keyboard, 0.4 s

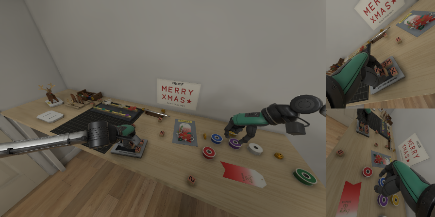R 293 337 307, 0 100 1, -77 0 64, 18, tips 15 24 124, 16 70 126, 6 44 74, -10 40 66, -22 39 60. L -145 413 340, 1 99 11, -18 11 -98, 11, tips 14 -29 124, 15 -65 125, 6 -45 63, -10 -43 56, -22 -42 51. Base. Head -5 26. Camera 475, 1 54 84, 100 -1 0

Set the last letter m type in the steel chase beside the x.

L> d4 f15 s3 i1 q1 l2 x11
